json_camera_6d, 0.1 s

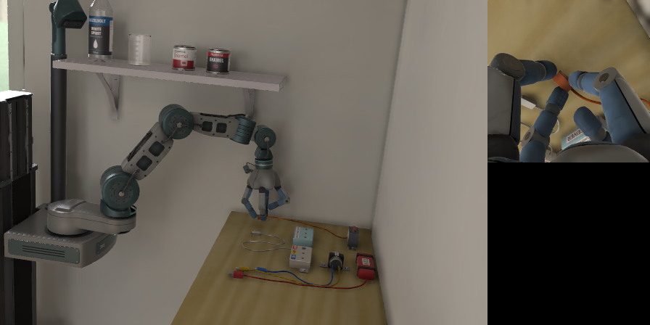R 67 171 1873, 1 97 24, 99 3 -16, 35, tips 0 -33 158, 13 0 159, 0 21 124, -14 0 159. Base. Camera 678, 9 -96 -25
{"arm": {"position": [0.067, 0.171, 1.873], "rotation": [0.162, -0.236, 0.958, 0.987, 0.027, -0.161], "gripper": 0.035, "thumb": [0.000, -0.033, 0.158], "index": [0.013, 0.000, 0.159], "middle": [0.000, 0.021, 0.124], "ring": [-0.014, 0.000, 0.159]}, "base": [0.000, 0.000, 0.000]}

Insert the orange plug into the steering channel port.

{"arm": {"position": [0.067, 0.170, 1.873], "rotation": [0.163, -0.236, 0.958, 0.987, 0.027, -0.161], "gripper": 0.035, "thumb": [0.000, -0.033, 0.158], "index": [-0.003, 0.000, 0.150], "middle": [0.000, 0.021, 0.124], "ring": [0.002, 0.000, 0.150]}, "base": [0.000, 0.000, 0.000]}
